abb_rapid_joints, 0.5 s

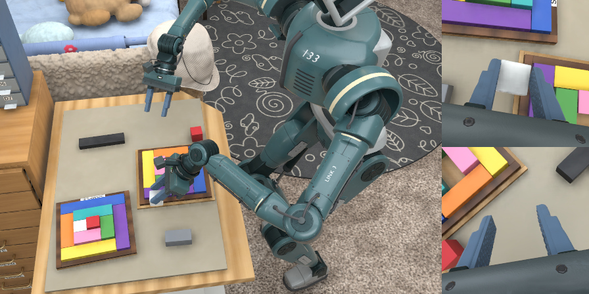R joints 65 66 -81 112 -103 43 -4, 484 -201 104, 41 47 -78, 76 -65 0, 48. L joints 55 35 -68 104 -148 70 52, 559 106 96, 63 -15 -76, -24 -97 0, 34. Torso joints 340. Base. Camera 638 885 1163, -21 -62 -75, -95 32 0
T_ROB_R: MoveAbsJ [65.2,65.6,-81.0,112.4,-102.6,42.8,-3.5], vmax, fine, tool0;
T_ROB_R: g_MoveTo 48.0;
T_ROB_L: MoveAbsJ [55.1,35.3,-68.4,104.1,-148.5,69.5,52.0], vmax, fine, tool0;
T_ROB_L: g_MoveTo 34.0;
Set_torso [340.3];
Set_base [0.0,0.0,0.0];

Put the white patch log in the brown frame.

T_ROB_R: MoveAbsJ [65.2,65.6,-80.9,112.4,-102.5,42.8,-3.6], vmax, fine, tool0;
T_ROB_L: MoveAbsJ [54.1,19.6,-73.8,106.6,-159.1,84.0,64.8], vmax, fine, tool0;
T_ROB_L: g_MoveTo 0.0;
Set_base [-0.2,0.1,0.0];
